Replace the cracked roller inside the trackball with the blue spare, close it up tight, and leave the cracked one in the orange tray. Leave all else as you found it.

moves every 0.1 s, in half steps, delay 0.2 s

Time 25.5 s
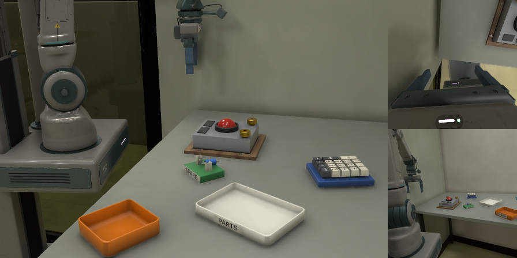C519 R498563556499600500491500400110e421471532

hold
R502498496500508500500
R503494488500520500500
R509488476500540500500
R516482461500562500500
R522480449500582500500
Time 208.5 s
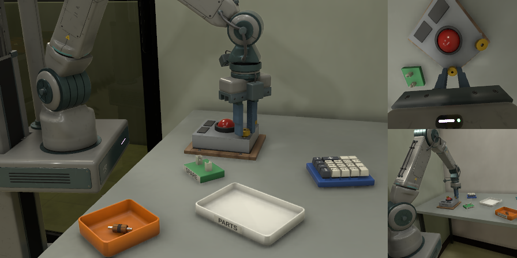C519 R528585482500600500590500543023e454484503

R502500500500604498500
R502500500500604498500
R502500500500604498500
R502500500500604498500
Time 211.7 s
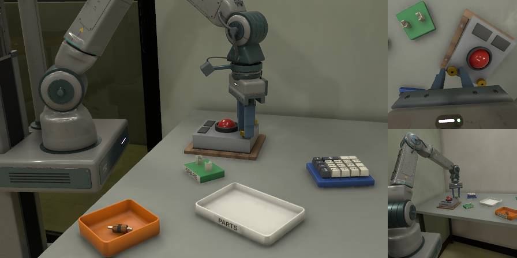C519 R529586482500600500477500597034e467487531

R500500500500406498500
R498498500498398498500
R498498500498396500500
R500500500500396502500
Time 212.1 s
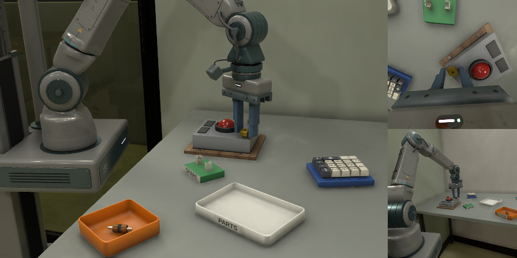C519 R529586482500600500430500572034e465486527

R500500500500396500500
R500500500500396500500
R500500500498396500500
R500500500498396500500
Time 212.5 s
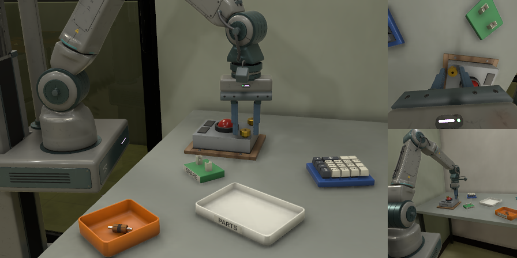C519 R529586482500600500400500501034e463484522

R500498500500396500500
R500500500500396500500
R500500498500396500500
R500500500498396500500
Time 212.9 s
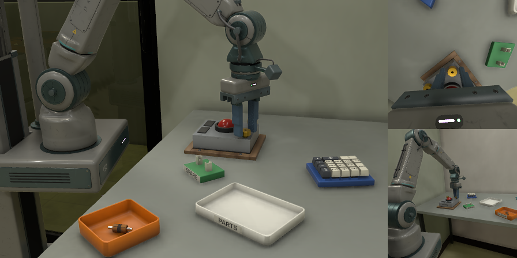C519 R529585482500600500429500430034e460483518

R500500500498396500500
R500500500500396502500
R500500498500396502500
R500500500500396500500
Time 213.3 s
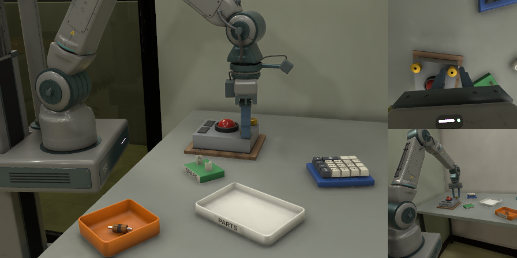C519 R529586482500600500490500400034e458483514

R498500500498396500500
R500500500498396500500
R500500500500396500500
R500500500500396500500
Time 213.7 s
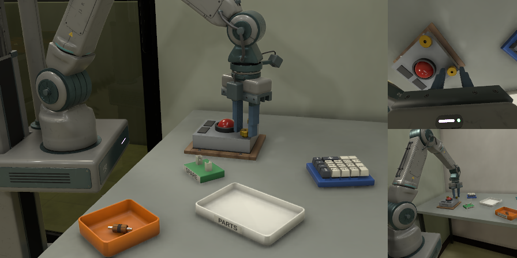C519 R528586481500600500571500430034e457483509

R500500498500396500500
R500500500500396500500
R500500500500396500500
R500500500498396500500
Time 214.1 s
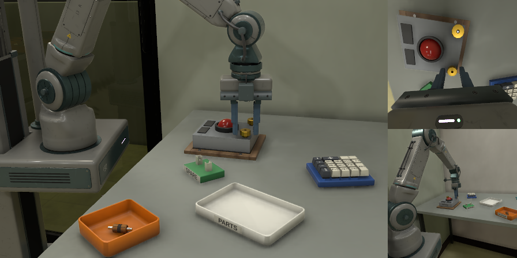C519 R529586481500600500600500501034e455483505

R500500498498400500500
R498500500500416500500
R498500500500436500500
R500500500500464500500
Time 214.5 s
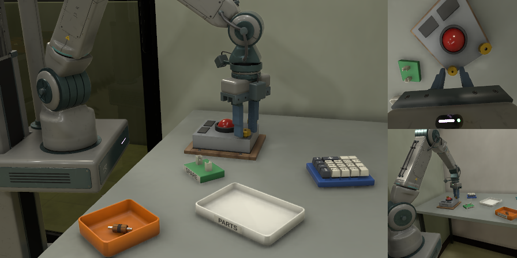C519 R529586481500600500571500571034e454484500

R500500500500488500500
R500500500
hold
R500500500500500500491
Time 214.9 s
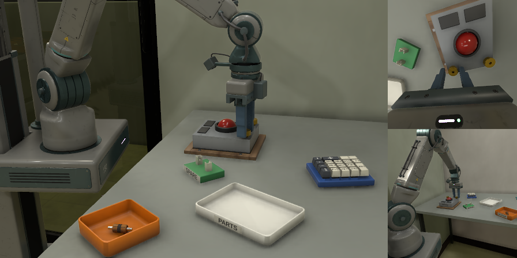C519 R529586481500600500546500589034e453484498

hold
R500500500500500500491
hold
R500500498500504500500
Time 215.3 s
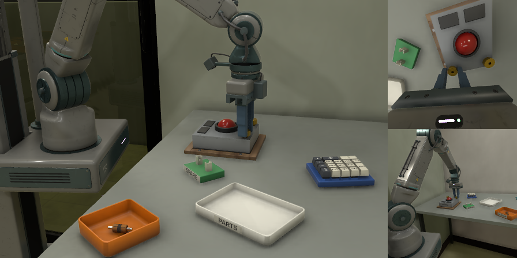C519 R529586482500600500545500589023e453484499

R500500498500526500500
R500500498500552500491
R500500498500578500500
R500500500502596500500
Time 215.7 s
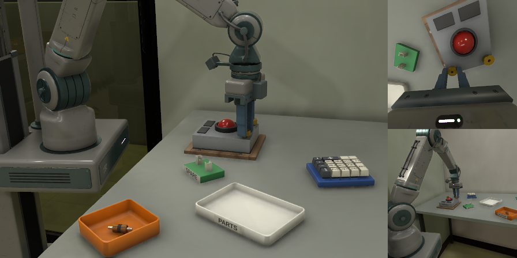C519 R529586482500600500557500582023e453484499

R500500500502604500500
R500500500502604500500
R502500500502604498500
R502500500500604498500
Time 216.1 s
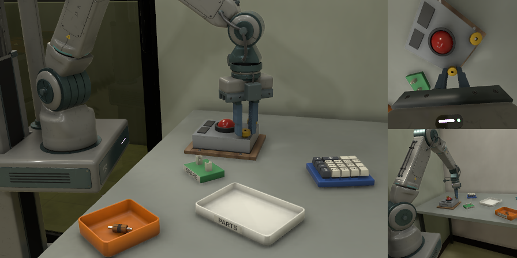C519 R528586482499600500597501525023e455484503

R502500500500604498500
R502500500500604498500
R502500500500604498500
R502500500500604498500
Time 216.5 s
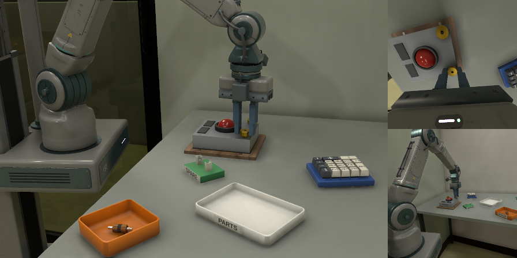C519 R528586482499600500586501449023e456483507

R502500500500604498500
R502500500500604498500
R504500500500604498500
R504500500500604498500
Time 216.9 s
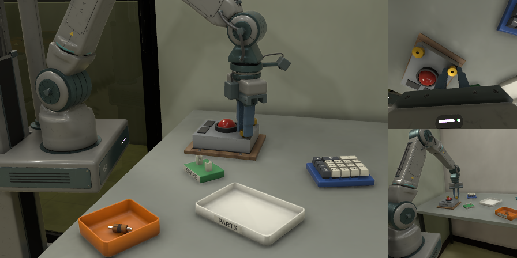C519 R528586482499600500524501403023e458483511

R502500500500604498500
R504500500500604498500
R504500500500604498500
R504500500500604498500
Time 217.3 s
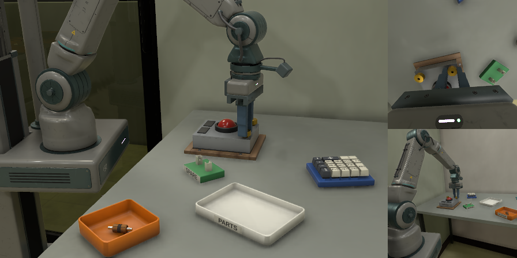C519 R528586482499600501457500410023e460483516

R504500500500604498500
R502500500500604498500
R502500500500604498500
R502500500500604498500
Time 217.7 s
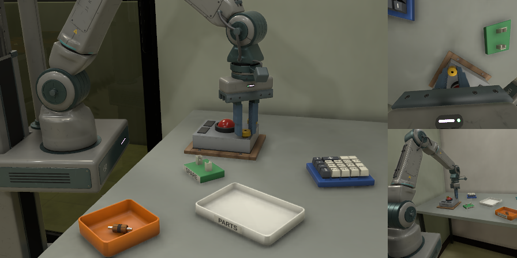C519 R528586482499600500403500477023e462484520

R502500500500604498500
R502500500500604498500
R502500500500604498500
R502500500500600498500
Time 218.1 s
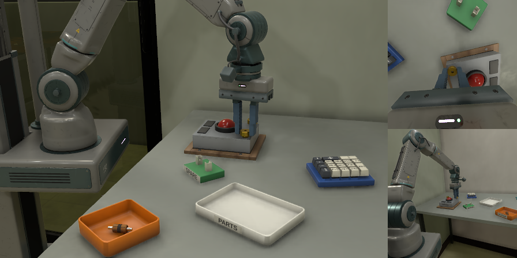C519 R529586482500600500410500544023e464485525

R502500500500584498500
R502500500500564498500e511508523
R502500502500536498500
R502500502500512500500
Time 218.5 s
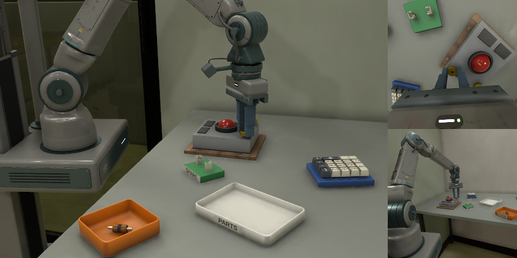C519 R529586481500600500467500595023e467486529

R502500500500502500500
hold
R502500500500498500512
hold
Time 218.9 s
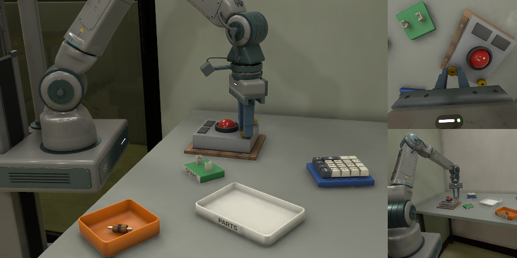C519 R529586481500600500478500598023e468487532

hold
hold
R498500500500496500500
R498500500500474500500
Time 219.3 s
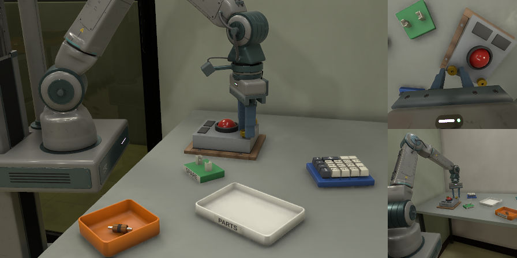C519 R529586482500600500478500597035e468487532

R500500500500448500500
R500500498500424500500
R500500500500406500500
R500498500498398500500
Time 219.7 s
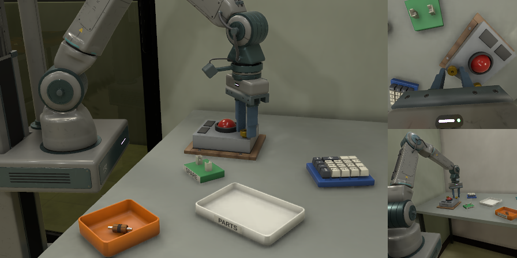C519 R529586482500600500452500588035e467487530

R500500500498396500500
R500500500500396500500
R500500500500396500500
R500500500500396500500
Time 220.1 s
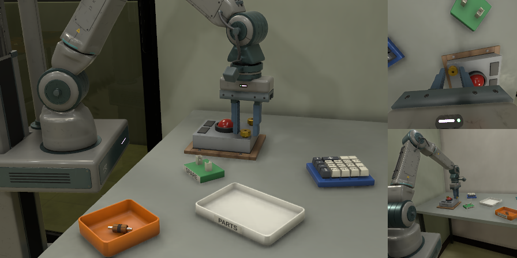C519 R529586482500600500405500530035e464485525

R498500500500396500500
R500500498500396500500
R500498500500396500500
R500500500498396500500
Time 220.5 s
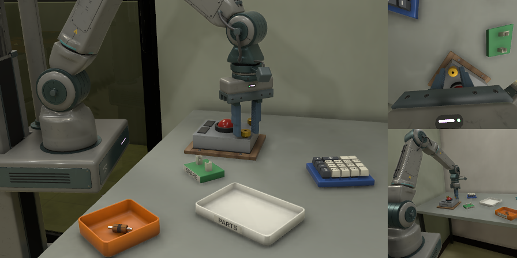C519 R529586482500600500412500453035e462484520

R500500500498396500500
R500500500500396500500
R500500500500396500500
R500500500498396500500
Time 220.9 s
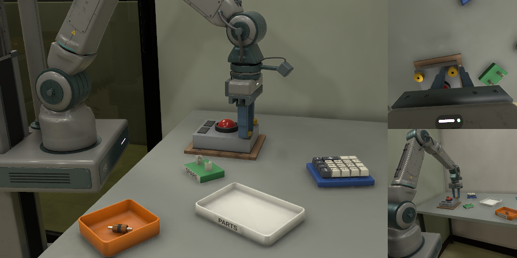C519 R529586482500600500462500408035e460483516

R500500500498396500500
R500500500500396502500
R500500498500396502500
R500500498498396500500
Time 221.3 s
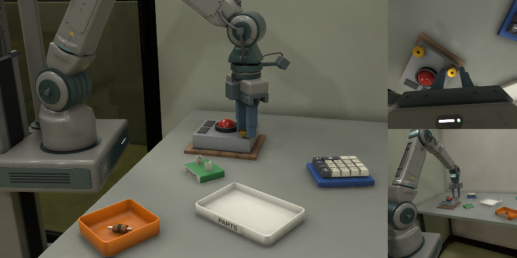C519 R529586482500600500539500408035e458483511

R500500500500396500500
R500500502500396500500
R500500500500396500500
R500498500500396500500
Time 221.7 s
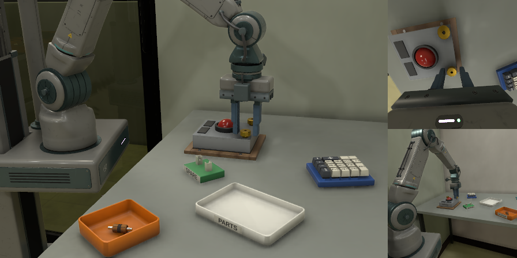C519 R529586482500600500596501472035e457484507

R500500498498398500500
R500500498498398500500
R500500500500398500500
R500500500500414500500
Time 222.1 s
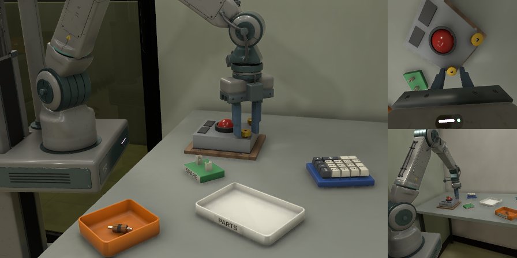C519 R529586482500600500592500539035e455484503

R500500500500436500500
R500500500500464500500
hold
hold
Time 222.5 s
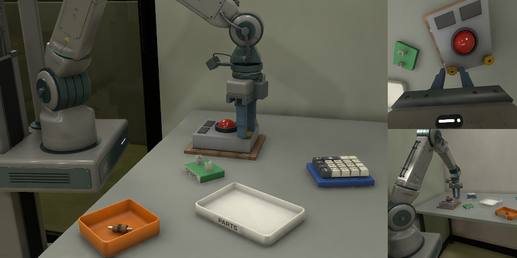C519 R529586482500600500550500586035e453485499

R498500502500500500491
hold
R500500500500500500491
hold
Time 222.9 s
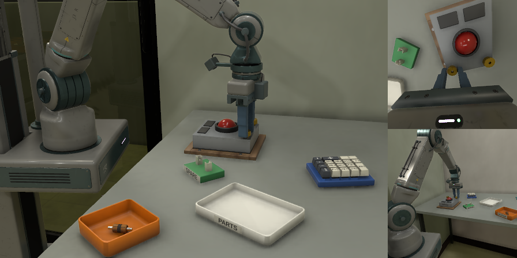C519 R529586482500600500545500589026e453485498

R500500500500504500500
R500500500500526500491
R500500500500552500500
R500500500500576500500
